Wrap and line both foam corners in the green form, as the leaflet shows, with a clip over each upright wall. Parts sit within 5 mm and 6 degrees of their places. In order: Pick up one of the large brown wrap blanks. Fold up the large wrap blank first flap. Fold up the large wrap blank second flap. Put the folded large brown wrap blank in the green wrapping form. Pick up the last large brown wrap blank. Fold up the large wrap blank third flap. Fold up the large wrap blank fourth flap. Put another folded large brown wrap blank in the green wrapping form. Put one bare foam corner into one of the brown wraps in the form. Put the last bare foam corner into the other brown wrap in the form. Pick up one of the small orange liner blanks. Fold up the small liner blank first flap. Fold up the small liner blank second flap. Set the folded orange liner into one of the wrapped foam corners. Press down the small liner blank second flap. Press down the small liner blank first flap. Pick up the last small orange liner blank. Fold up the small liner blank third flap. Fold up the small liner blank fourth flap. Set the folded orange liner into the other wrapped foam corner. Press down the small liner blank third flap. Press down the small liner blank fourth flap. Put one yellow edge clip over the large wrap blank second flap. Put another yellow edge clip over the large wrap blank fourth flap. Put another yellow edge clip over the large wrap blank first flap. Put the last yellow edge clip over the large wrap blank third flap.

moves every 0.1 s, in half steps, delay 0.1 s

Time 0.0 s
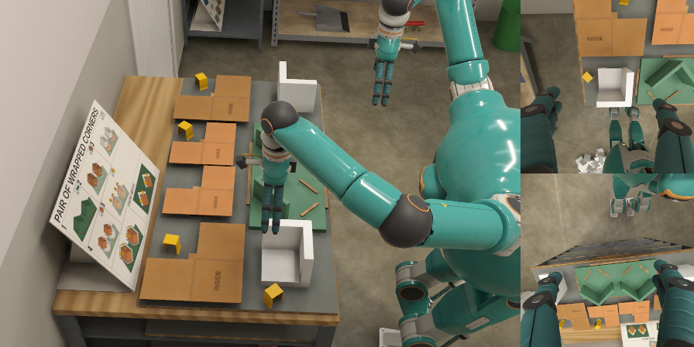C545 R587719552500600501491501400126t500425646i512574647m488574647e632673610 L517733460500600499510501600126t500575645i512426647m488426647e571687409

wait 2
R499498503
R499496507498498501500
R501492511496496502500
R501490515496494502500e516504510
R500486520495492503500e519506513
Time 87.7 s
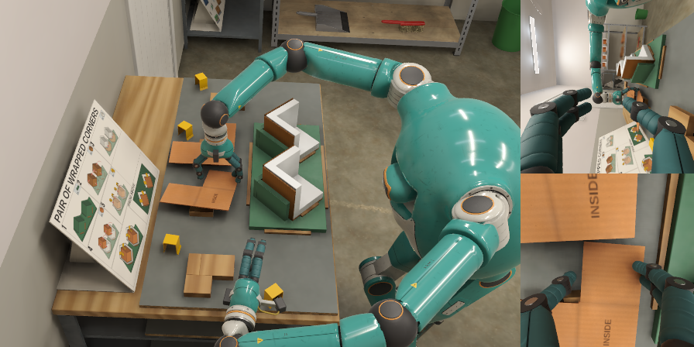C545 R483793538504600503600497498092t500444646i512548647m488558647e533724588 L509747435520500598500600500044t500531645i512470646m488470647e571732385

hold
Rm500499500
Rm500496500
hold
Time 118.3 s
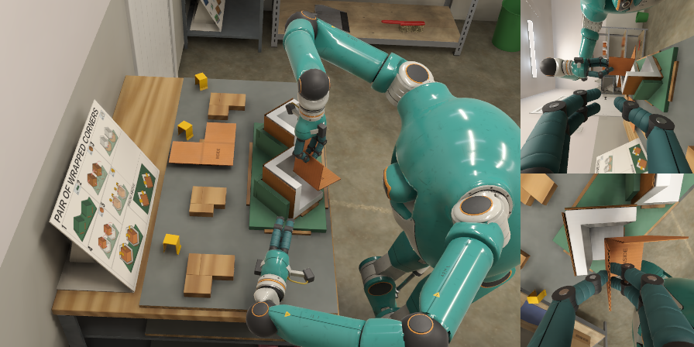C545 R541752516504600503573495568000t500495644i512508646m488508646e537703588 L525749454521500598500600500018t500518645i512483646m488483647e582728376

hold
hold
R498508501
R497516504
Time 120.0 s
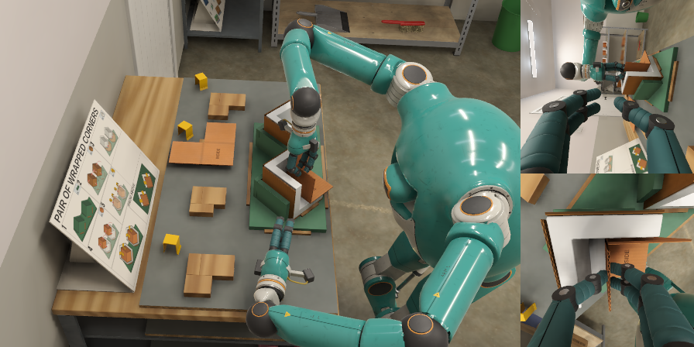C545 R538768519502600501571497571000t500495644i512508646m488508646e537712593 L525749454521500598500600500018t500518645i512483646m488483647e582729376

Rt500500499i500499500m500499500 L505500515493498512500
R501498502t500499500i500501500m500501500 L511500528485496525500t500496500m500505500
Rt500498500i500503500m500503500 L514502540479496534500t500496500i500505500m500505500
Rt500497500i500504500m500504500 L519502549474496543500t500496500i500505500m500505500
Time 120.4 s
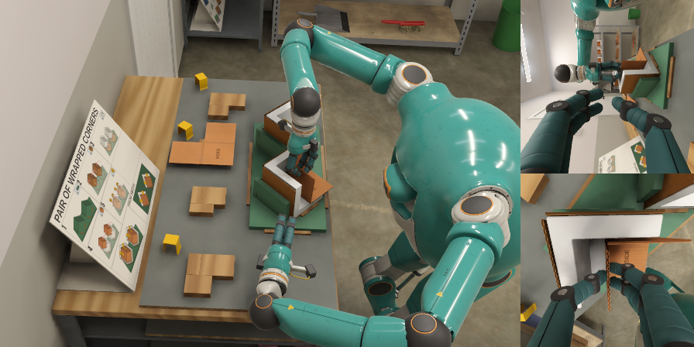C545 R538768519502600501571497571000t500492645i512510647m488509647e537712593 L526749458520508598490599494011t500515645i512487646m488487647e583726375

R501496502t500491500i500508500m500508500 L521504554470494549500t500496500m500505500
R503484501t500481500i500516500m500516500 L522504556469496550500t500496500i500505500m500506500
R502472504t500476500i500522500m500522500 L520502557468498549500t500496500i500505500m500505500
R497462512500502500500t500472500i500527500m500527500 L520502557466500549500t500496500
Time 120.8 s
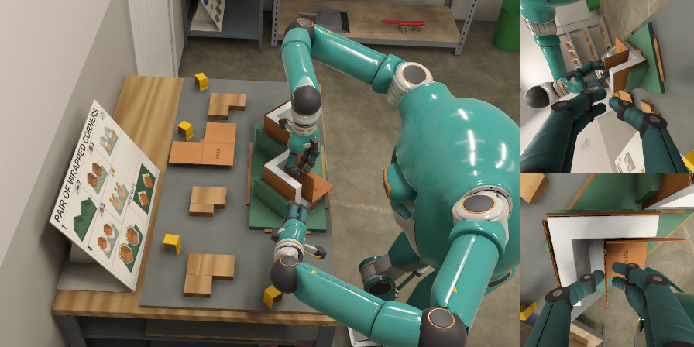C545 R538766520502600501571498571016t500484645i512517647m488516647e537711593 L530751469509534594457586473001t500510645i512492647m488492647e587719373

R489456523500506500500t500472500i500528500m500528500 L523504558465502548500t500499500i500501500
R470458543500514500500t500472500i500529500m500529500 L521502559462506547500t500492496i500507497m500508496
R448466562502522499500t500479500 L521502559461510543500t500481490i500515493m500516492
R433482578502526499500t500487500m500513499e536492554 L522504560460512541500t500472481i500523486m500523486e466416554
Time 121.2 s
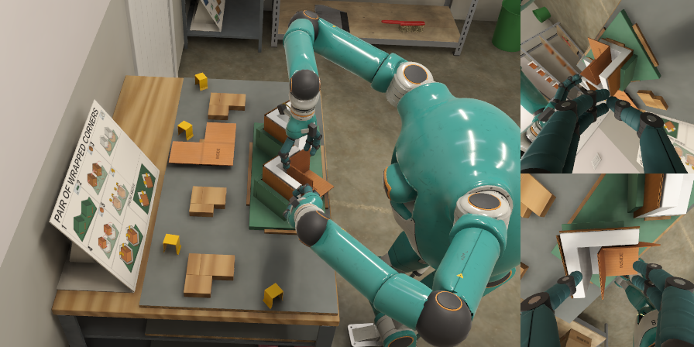C545 R535757525502600501574498567080t500451646i512548647m488548647e541707598 L535752482494558582430555456000t500507645i512495646m488496647e585708376

R428496585503528501500e538496553 L523504562457514540500t500478486i500518490m500518490e460408570
R427500588503530501500 L522502565455516537500t500485491i500512493m500513493e456408585
R426500586503532501500 L522502565455516535500t500493496i500506497m500506497
R425502589503530501500 L521506563453518531500t500500499i500501500m500501500
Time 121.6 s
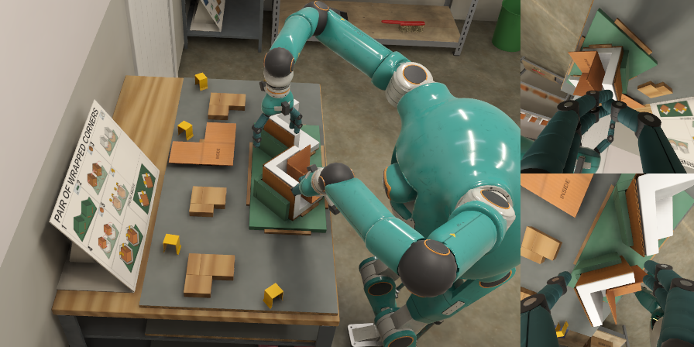C545 R520755543503600502587497550104t500439646i512560647m488560647e548706609 L540754495482577562413517453000t500501642i512500644m488500645e577690391

R427500588503530501500 L522504565451522528500t500504501i500497501m500497501
R427500588503530501500 L522504565451524523500t500504501
R426502586504530503500 L522506565450524521500i500498501e476458642
R426508586504530503500 L525506566449524520500e477478644
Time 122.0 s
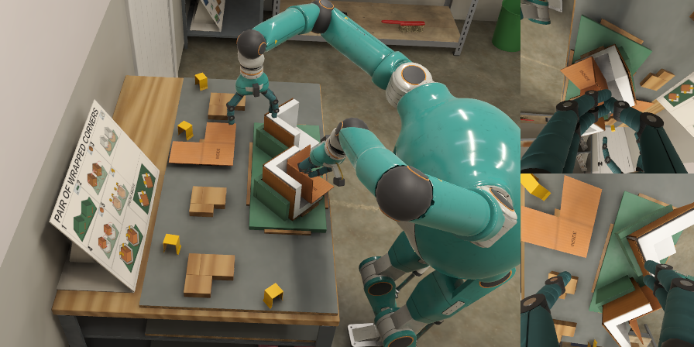C545 R504755562504600502596496528105t500439646i512560647m488561646e552708614 L544755508471589535407482468000t500505643i512497645m488498646e569674418

R430518582504528503500 L523508562450522517500e478500636
R439544571504524503500 L519518553459520515500e486510620
R450570557501520502500 L512532539468516513500e486524595
R464584541501516502500 L502544523481510507500m500498501e477538559
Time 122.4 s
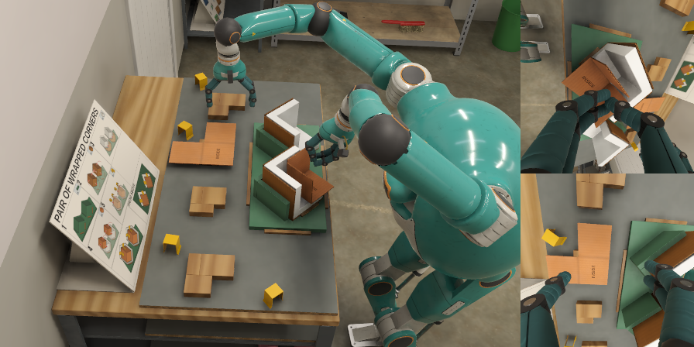C545 R487762582504600503600496505105t500439646i512560647m488561646e551712614 L549759521461592505408461497000t500505643i512497646m488498646e564674452

R475586527503510501500 L495554509e477540531
R484566517503506501500 L494546501498500501500e485526516
R489540510501504502500 L497528499
R497518504 L500514500m500499500
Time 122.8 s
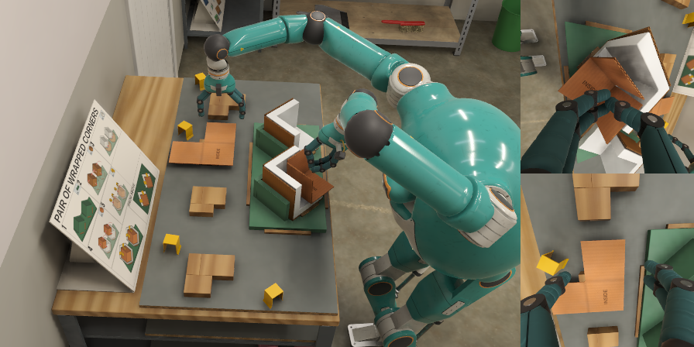C545 R482777587504600504600496498105t500439646i512560647m488561646e549717613 L548768523460592501408460502000t500506643i512496646m488497646e560680457

hold
Li500501500
hold
R500500500 L500502500501500502500m500501500
R500506500 L496510500501500506500t500500501
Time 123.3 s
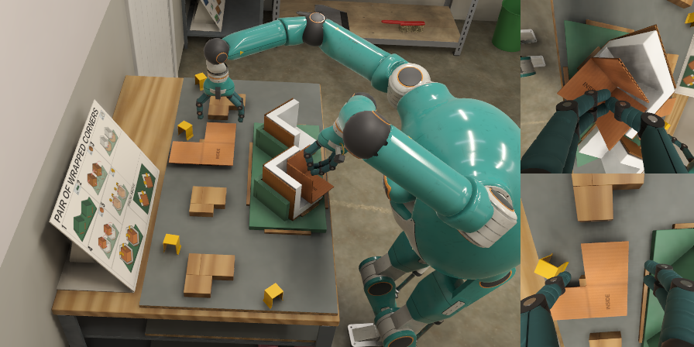C545 R482779588503600504600497497105t500439646i512560647m488561646e549718613 L548769523460591501409460502000t500506643i512497646m488496646e560681457

R501516497 L490524502501500511500
R500532496 L482544504500500520500t500499500
R500544496 L475558503500500529500
R502550499 L469558499501500530500
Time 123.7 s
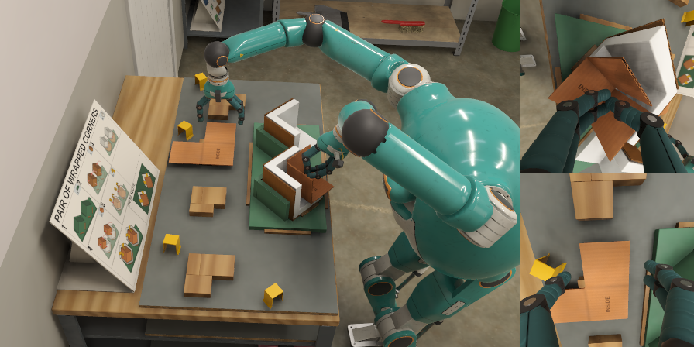C545 R482782587503600504600497497105t500439646i512560647m488561646e549720613 L545775524452587501413452502000t500506644i512497646m488497646e560682462

R502546499 L467546496501500526500i500501499m500501499
R500536500 L465528492500500520500
R500522500 L464514489501500515500m500502499e501506511
R500510500 L465506486499500512500e498504501
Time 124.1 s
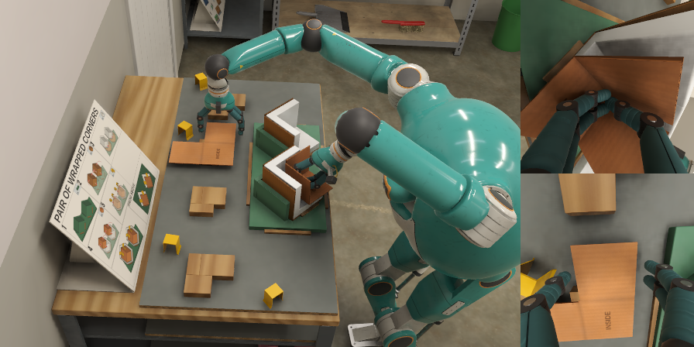C545 R482793587504600504600497497105t500439646i512560647m488561646e548724613 L537785523435576502424435502000t500506644i512497646m488497646e559689470

L468502489500500509500m500502500e496506495
L472502491e496502491
L476502496
L483506497m500503499
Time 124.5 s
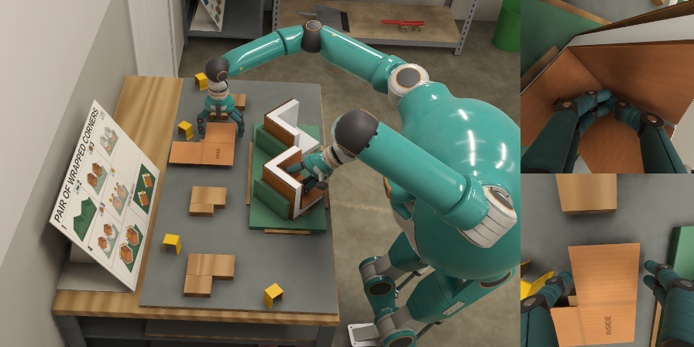C545 R482793587503600504600497497105t500439646i512560647m488561646e548724613 L531785521431572502428431502000t500506644i512497646m488497646e558689469

R500500500 L487510495m500503499
Lt500499500
L488508494
hold
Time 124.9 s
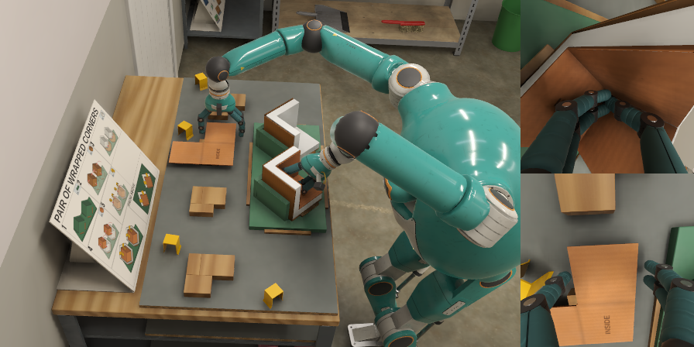C545 R483793587503600504600497497105t500439646i512560647m488561646e548724613 L530786521431572503428431502000t500506644i512497645m488498646e557690468

hold
hold
hold
R495502498
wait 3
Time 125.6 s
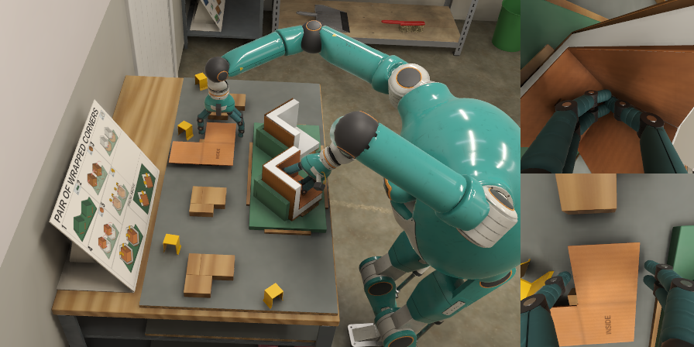C545 R482793587503600504600497497105t500439646i512560647m488561646e548724613 L530786521431572503428431502000t500506644i512497645m488498646e557690468

Rt500510500i500493500m500491500 L491498495
Rt500513500i500489500m500487500 L497488495499498498500
Ri500489500m500487500 L511470495499498489500
Rt500507500i500490500m500499500 L525452497499500483500
Rt500498500i500499500m500497500 L530450499500500480500m500502499
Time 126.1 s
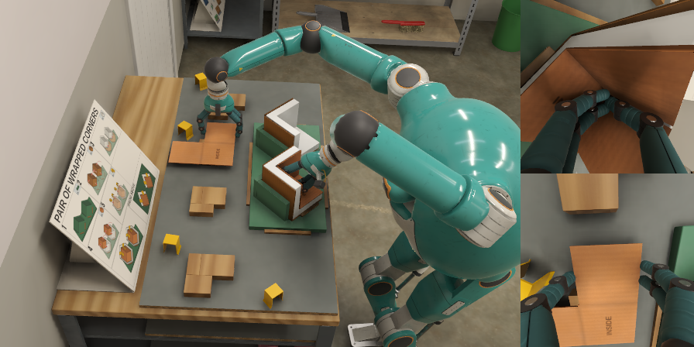C545 R482794587503600504600497497089t500447646i512553647m488553646e548724613 L531783520434575502425434502000t500506644i512496646m488497647e558688466

Rt500503501i500497501m500494501 L527460501499500483500e512468474
Rt500508501i500494501m500490501 L514478502499500489500e510480489
Rm500492501
Rt500513500i500491500m500490500 L500500500
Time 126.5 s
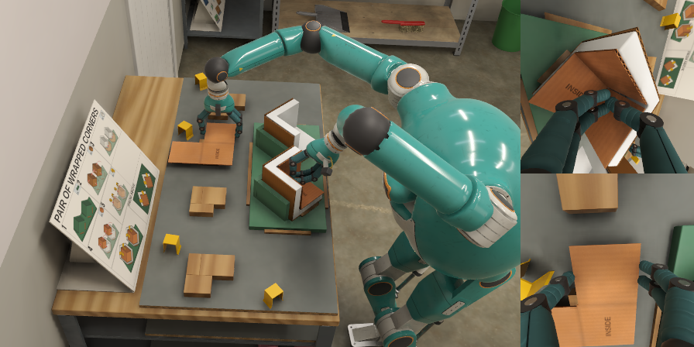C545 R482794587503600504600497497089t500445646i512552647m488551647e548724613 L536775520443582501418443502000t500506644i512496646m488497646e560681461

hold
hold
Rm500490500
Re499492498 L500500500t500498500
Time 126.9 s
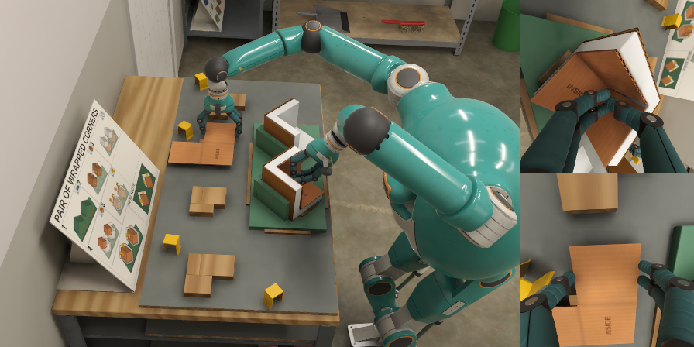C545 R482793587503600504600497497088t500446646i512551647m488551647e548724613 L536775520443582501418443502000t500506644i512496646m488497646e560681461

R503500501
hold
hold
hold
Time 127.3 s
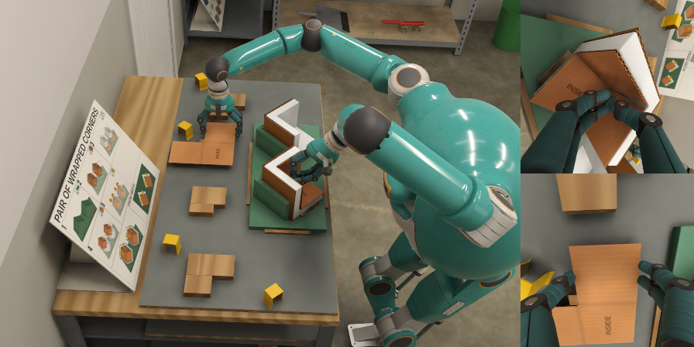C545 R482793587503600504600497497088t500446646i512551647m488551647e548723613 L536775520443582501418443502000t500505645i512496646m488497647e560681461

L498512501501500502500
L497526499501500506500
L496540500500500509500
L490548502499500512500
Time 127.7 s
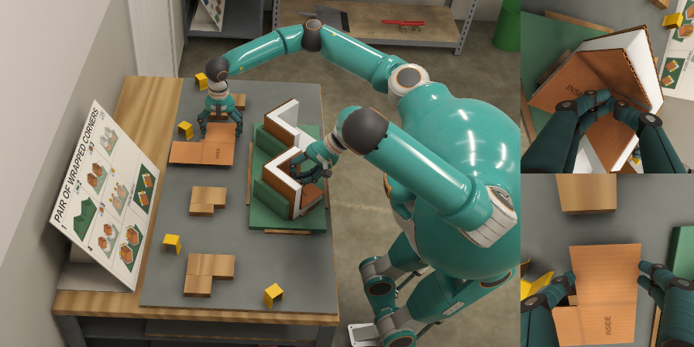C545 R482793587503600504600497497088t500446646i512551647m488551647e548723613 L536777520441581502419441502000t500505645i512496646m488497647e560682462

L482538504501500517500
L475522503500500520500m500502499
L476510500500500513500e501508517
L478504500
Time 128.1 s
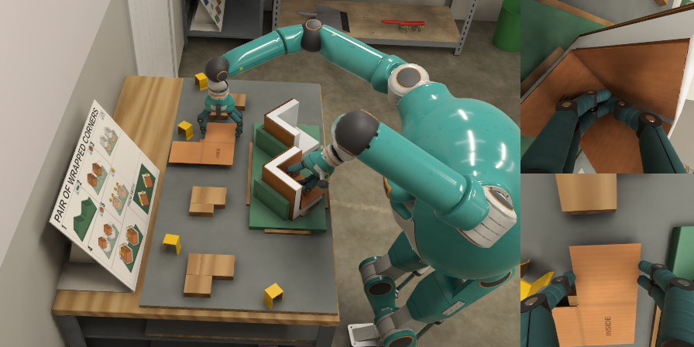C545 R482793587503600504600497497088t500446646i512551647m488551647e548723613 L531785521431573502427431502000t500505645i512496646m488497647e558689469

L484506499m500503499
L489510496
Li500502500
hold
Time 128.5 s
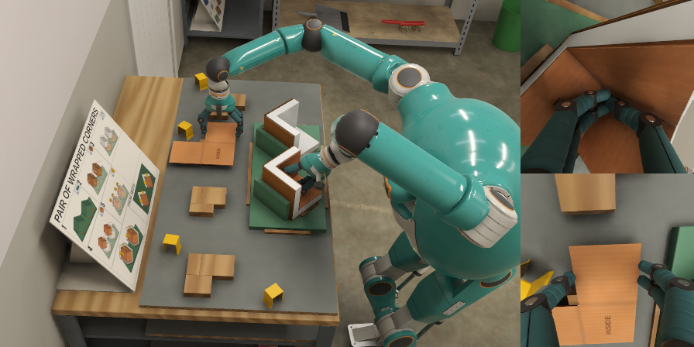C545 R483793587503600504600497497088t500446646i512551647m488551647e548723613 L530786521431572502428431502000t500505645i512497645m488497646e558690469

hold
hold
L494498496
L498486496499500498500
L512468497499500489500
